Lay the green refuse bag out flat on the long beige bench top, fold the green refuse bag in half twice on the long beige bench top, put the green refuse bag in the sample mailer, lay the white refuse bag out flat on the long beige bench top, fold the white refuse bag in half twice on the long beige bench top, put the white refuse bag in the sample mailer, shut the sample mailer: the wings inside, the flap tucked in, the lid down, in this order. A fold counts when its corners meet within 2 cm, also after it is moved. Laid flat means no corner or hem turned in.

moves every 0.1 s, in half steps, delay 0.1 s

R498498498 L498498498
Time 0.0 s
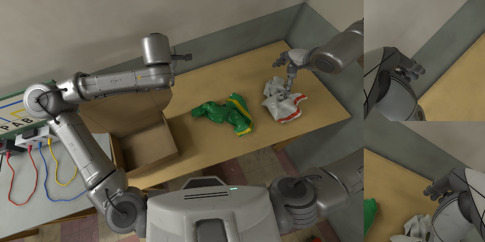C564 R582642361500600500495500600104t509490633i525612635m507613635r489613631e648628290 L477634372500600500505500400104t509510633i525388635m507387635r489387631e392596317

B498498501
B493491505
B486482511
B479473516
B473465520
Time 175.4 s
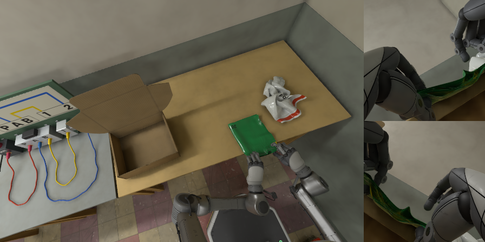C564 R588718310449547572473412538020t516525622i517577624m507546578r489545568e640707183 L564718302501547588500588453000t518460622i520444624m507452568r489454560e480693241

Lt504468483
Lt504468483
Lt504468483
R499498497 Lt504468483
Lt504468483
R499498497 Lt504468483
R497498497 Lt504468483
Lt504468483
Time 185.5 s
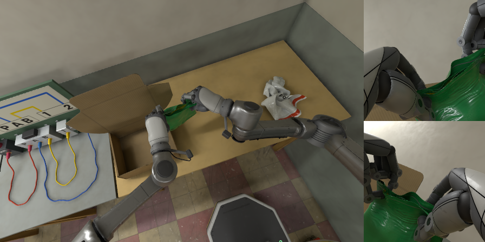C564 R485642336429564530447424537000t519544622i520559624m507548568r489547560e617665309 L462642327490563577521577440000t518460622i520444624m507452568r489454560e416620208

R395496473t505532482 L397496476t504468483e494468425
R396498471t505532482 L399498474t504468483e496470432
R397500474t505532482 L400500477t504468483
R404504480t505532482 L405504482t504468483
R413514489t505532482 L416514492t504468483
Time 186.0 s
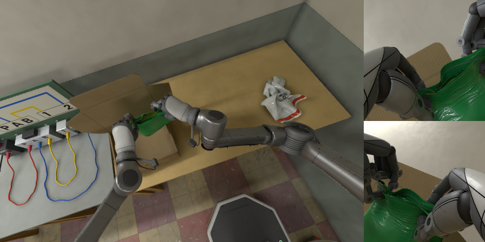C564 R457642330429564530447424537000t519544622i520559624m507548568r489547560e590663303 L434642321490563577521577440000t518460622i520444624m507452568r489454560e414612188

R433530506t505532482e435500467 L434528510t504468483
R450544524t505532482e455496477 L452542527t504468483e497542522
R465554537t505532482e467492485 L465552537t504468483e499552537
R470558541t505532482e468490481 L472554542t504468483
R472558542t505532482e460494475 L475558540t504468483
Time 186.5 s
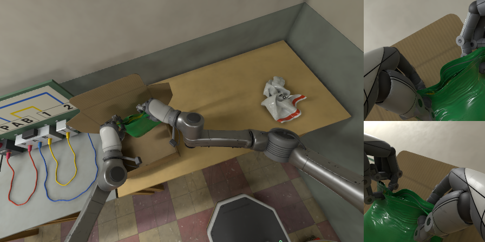C564 R441652335429564531447424537000t519544622i520559624m507548568r489547560e575661296 L418653327490563577521577439000t518460622i520444624m507452568r489454560e414618188

R472552535t505532482e453498464 L476550536t504468483
R481542527t505532482e454502460 L480542529t504468483e509568530
R488530517t505532482e461502465 L488526519t504468483e510560520
R498516506t505532482e474502475 L496512507t504468483e507536511
Rt505532482 Lt504468483e503512505
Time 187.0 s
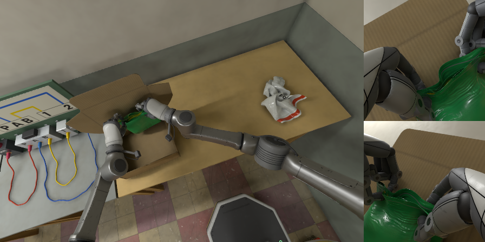C564 R434664344429564530447423536000t519544622i520559624m507548568r489547560e565661290 L412665335490563577521577440000t518460622i520444624m507452568r489454560e416634196

Rt505532482 Lt504468483
Rt505532482 Lt504468483
Rt505532482 Lt504468483
Rt505532482 Lt504468483
R508492496t505532482 L507494498t504468483
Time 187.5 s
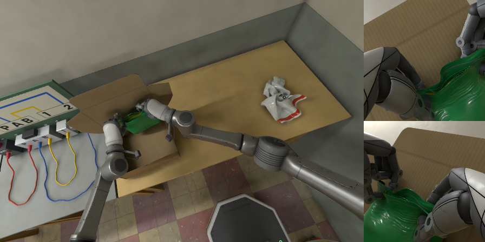C564 R434664344429564530447423536000t519544622i520559624m507548568r489547560e565661289 L412664335490563577521577440000t518460622i520444624m507452568r489454560e416635196

R510492495t505532482 Lt504468483
R509492497t505532482 Lt504468483
Rt505532482 Lt504468483
Rt505532482 L504496499t504468483
Rt505532482 Lt504468483
Rt505532482 Lt504468483
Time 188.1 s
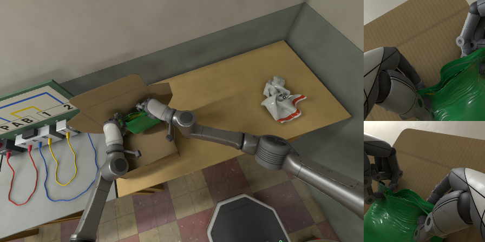C564 R435664343429564530447423536000t519544622i520559624m507548568r489547560e566661290 L412664335490563577521577440000t518460622i520444624m507452568r489454560e416635196

Rt505532482 Lt504468483
R505500497t505532482 L503500497498500499500t504468483
R502512494497500497500t505532482 L501512496496500499500t504468483
R499526491496500492500t505532482e492482504 L498526493492500498500t504468483e506528500
R497538489493500489500t505532482e494472513 L495540488489500496500t504468483e505530497
R499544483490500486500t505532482e498464520 L499548483483500495500t504468483
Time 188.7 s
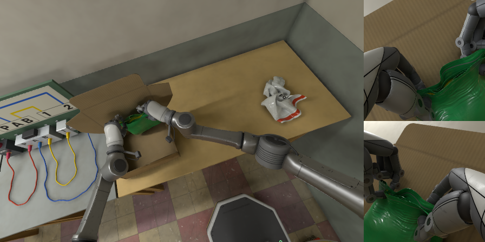C564 R434669342431567529444426538000t519544622i520559624m507548568r489547560e565660290 L412669334491567574522574436000t518460622i520444624m507452568r489454560e416636196

R505542472486500483500t505532482e506448535 L505546477479500493500t504468483
R512538468486500479500t505532482e509440538 L512538468477500493500t504468483
R518538464484500476500t505532482e504440533 L518536462473500492500t504468483
R518538457483500474500t505532482e498438525 L519536460471500491500t504468483
R518538457481500473500t505532482 L517536459471500491500t504468483
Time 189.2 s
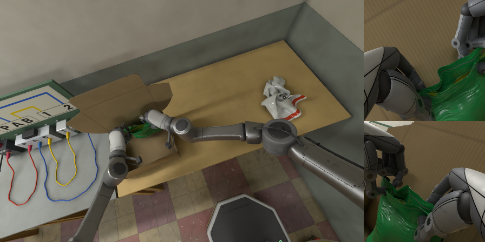C564 R436681334444580520433442547000t519544622i520559624m507548568r489547560e568648299 L414681326497581559527557423000t518460622i520444624m507452568r489454560e415629195

R517540459481500473500t505532482 L515538459471500491500t504468483
R517538461483500474500t505532482 L515538461471500491500t504468483
R516538463485500474500t505532482 L515538465471500491500t504468483
R515538465485500474500t505532482 L516538469471500491500t504468483
R514538469483500476500t505532482 L513538471471500491500t504468483
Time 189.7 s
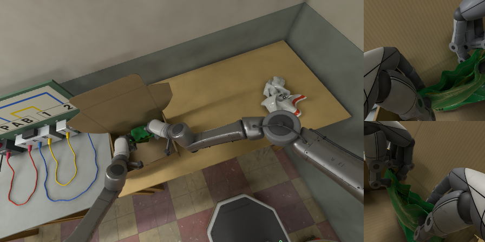C564 R441693324464593506423466554000t519545622i520559624m507548568r489547560e566635302 L418693315505593537531533411000t518460622i520444624m507452568r489454560e414616196

R513536471483500476500t505532482 L511540472473500492500t504468483
R512538470484500476500t505532482e465486472 L513540473473500492500t504468483
R511538472484500476500t505532482e466506468 L513540473473500492500t504468483
R512540470484500476500t505532482e467514464 L513538473473500493500t504468483
R513538473486500477500t505532482 L512538475473500493500t504468483
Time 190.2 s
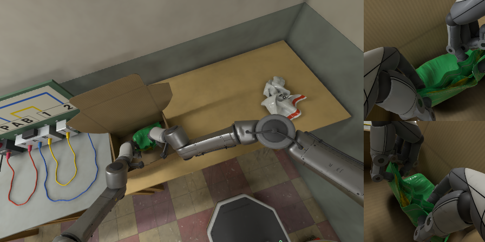C564 R444704316484598491418492557000t519545622i520559624m507548568r489547560e559629297 L421705307513598513533508406000t518460622i520444624m507452568r489454560e416606204

R512530475489500482500t505532482 L511530478479500493500t504468483
R507514483493500489500t505532482e483520476 L506514487489500496500t504468483
Rt505532482e494530486 L502502494496500501500t504468483
R506500495t504530483i506471478e499530491 L503500497496500501500t504469484i507528479r500500501
R508506494497500495500t502518491i504482487m500500504r500498503e493520483 L506506494494500498500t502481491i504516488m500500502r500501504
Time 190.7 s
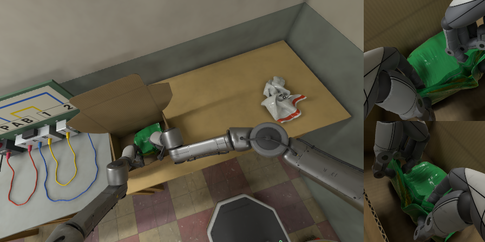C564 R445710312495599484418505557000t519545622i520559625m507548568r489547560e554633292 L422710303517599501533495406000t518460622i520444624m507452568r489454560e418601212

R509510490494500492500t499497498i500501496m500498508r500497507 L507510490490500497500t499499498i500497497m500501508r500501507
R506504489496500492500t498486500i499512499m500499507r500500508 L505506491492500498500t498510500i498485500m500503509r500502509
R505498491497500495500t497484501i498513500r500498507 L504498495494500500500t498513501i498484501m500501508r500502507
R506496494499500497500m500500502r500499505 Lm500500505
R508496496499502497500t499496501i499503501m500500505 L506496495496500499500t499504500i499497500
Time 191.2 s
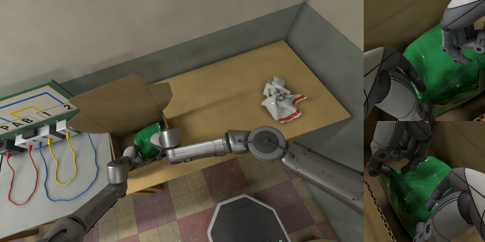C564 R446712310500598481418511556009t517533621i518569623m507547576r489545569e552635289 L423712301519598495533489406008t517467622i518431623m507454577r489456570e420598217

R506498495499502497500r500500501 L504498495496500499500
R504498493497500497500i500499500 L503496497496500499500t500499500i500501500
R504496493497498497500 L504498495496500499500
R506494494499500496500 L504496495496500499500
R506492494499500496500 L504494495496500499500
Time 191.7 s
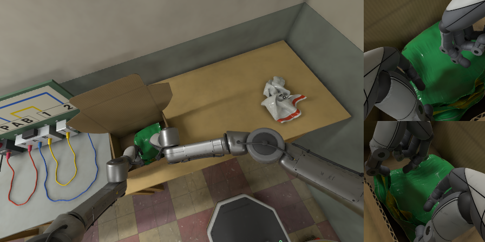C564 R446712309503598478419515556014t516529622i518572624m507547580r489543572e551635288 L423712300520598491532485407014t516471622i518428624m507453580r489457571e421595219

R507488492497500497500 L505486497496500499500
R507476492497500497500 L504476495496500499500
R509464492 L505466491496500499500
R507454492 L505456491
R506442494501500503500 L504444493501500503500e498476472
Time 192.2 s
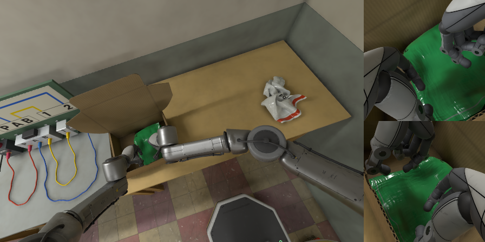C564 R447706308506597477419519556014t516529622i518572624m507547580r489543572e551632289 L424707299522597488532482407014t516471622i518428624m507453580r489457571e423590220

R504424499508500509500 L503426499509500505500e488486444
R505412504512500516500 L502414501517502507500e484496426
R512408508513500519500 L501410503520504509500e485504422
R525420512511502518500t500498500i500502500 L503418505520510510500e489508436
R546446519510504514500t499496500i499504500 L503442503513518511500e495504463
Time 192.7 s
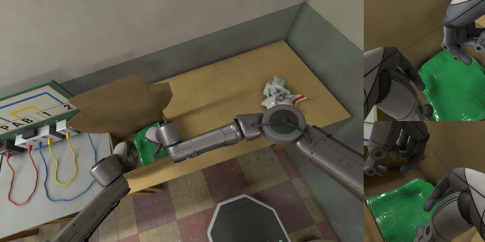C564 R448686309495599486418504557014t516529622i518572624m507547580r489543572e559620299 L423686300516599500531495405014t516470622i518428624m507453580r489457571e420586203

R567470526508504509500 L506464502507526511500e499500485
R581488528507506504500i500502500 L506480500505532512500e501498498
R587494530505506504500 L507488498503536511500e501496503
R590498528506506502500 L508488496501536511500e502496507
R592498527506506502500 L508488494500536513500e501498509
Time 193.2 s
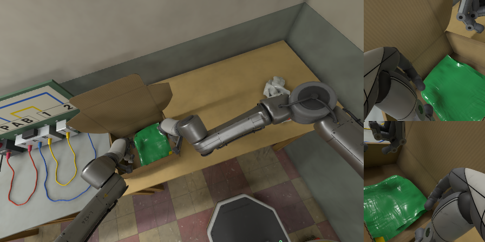C564 R466679317487599494421493561020t515525622i517576624m507547580r489543572e579615312 L424679301506600503504503400014t516470622i518428624m507453580r489457571e419586196

R590498527506508502500 L508490494500536513500e500500506
R590498528506508502500 L508490494500538513500e501500511
R590500528506506502500 L508490494500536513500e502496513
R584498527504506501500 L509490497500534513500
R569498522504506499500 L509492497499528510500
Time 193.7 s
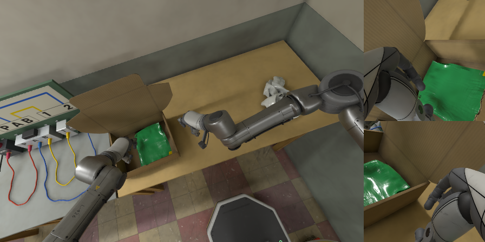C564 R489679325484599501426487566020t515525622i517576624m507547580r489543572e602615320 L425677299496600503472502404014t516470622i518428624m507453580r489457571e419585196

R548500515 L506494495500520506500
R523500505 L503496497501510504500
R508500501500500500500
hold
hold
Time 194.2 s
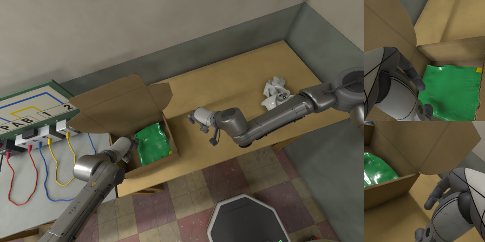C564 R497679327484599503427486567020t515525622i517576624m507547580r489543572e612616322 L425676299492600504460501408014t516470622i518428624m507453580r489457571e419585196

hold
hold
R503500499
R502500501
hold
hold
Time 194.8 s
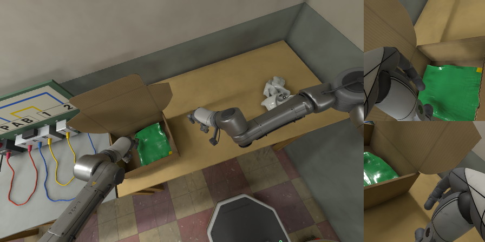C564 R497679328484599503427486567020t515525622i517576624m507547580r489543572e612616322 L425676299492600504460500408014t516470622i518428624m507453580r489457571e419585196

L504498501500506500500
L507498504500512500500
L510498509500518500500
L513496512500524500500
L514496515498526499500
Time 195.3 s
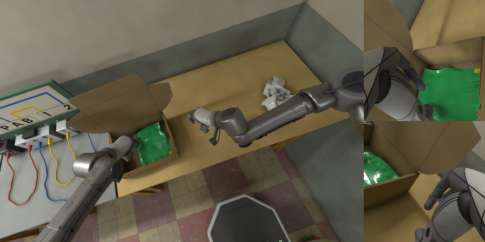C564 R497679328484599503427486567020t515525622i517576624m507547580r489543572e612616322 L426676301493600505451501413014t516470622i518428624m507453580r489457571e419586198

L514496515500526500500
L511498512500520500500
L508498507500514500500
L506498502500508500500
hold
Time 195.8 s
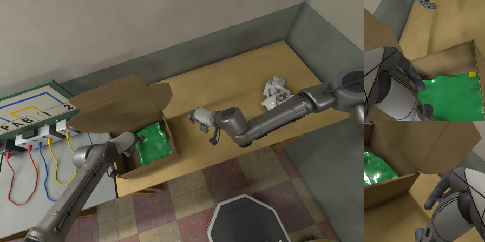C564 R497679328484599503427486567020t515525622i517576624m507547580r489543572e612616322 L428676305494600506435501424014t516470622i518428624m507453580r489457571e419589204

hold
L504496499
L506498502500502500500
L514508509500506500500
L524520518499512502500
R503500499 L536532530499520502500e507520559
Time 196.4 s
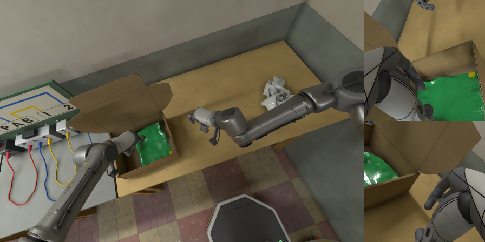C564 R497679328484599503427486567020t515525622i517576624m507547580r489543572e612616322 L429677305494600506433501425014t516470622i518428624m507453580r489457571e419590206

L547542538500524500500e509528570
L552546542500526500500e512538575
L551546539500526500500e513544571
L542538532502522501500e513538559
L531526522502516501500
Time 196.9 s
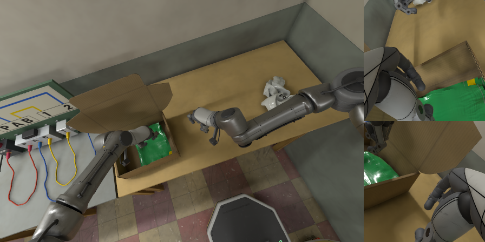C564 R497679328484599503427486567020t515525622i517576624m507547580r489543572e612616322 L440688316495600507419500441014t516470622i518428624m507453580r489457571e421598222

L518512510500510500500
hold
hold
L503498499
L501498496
R503498499 L490500484495502496500
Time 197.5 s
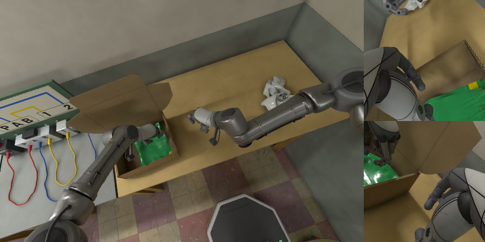C564 R497679328484599503427486567020t515525622i517576624m507547580r489543572e612616322 L444692319496600507415500448014t516470622i518428624m507453580r489457571e423601227

L476504469487506494500
L459508451480510490500
L450510440475512486500
L447512435473512485500e501532515
L451518436473512485500e507532525
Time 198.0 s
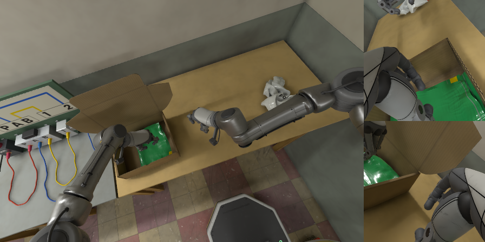C564 R497679328484599503427486567020t515525622i517576624m507547580r489543572e612616322 L436694309503600495411500454014t516470622i518428624m507453580r489457571e421606225

L464530447478510489500
L476542457485506495500
L488552465
L496556472498502499500
L502554480
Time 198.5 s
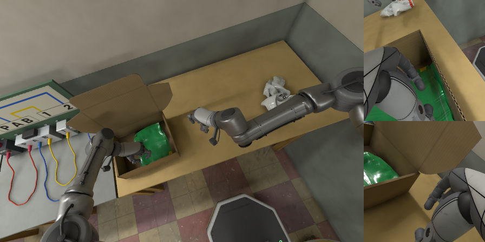C564 R497679328484599503427486567020t515525622i517576624m507547580r489543572e612616322 L428704296511597478408501460014t516470622i518428624m507453580r489457571e421614227

L504550487e507532517
L509544497e509530518
L514534502e507532511
L520522504e505532506
L527512507
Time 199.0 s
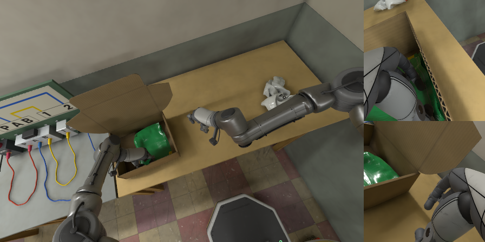C564 R497679328484599503427486567020t515525622i517576624m507547580r489543572e612616322 L429717293511597478408501460014t516470622i518428624m507453580r489457571e422622228

L531504508
L534498511
L536496513
L534498513
L534498511
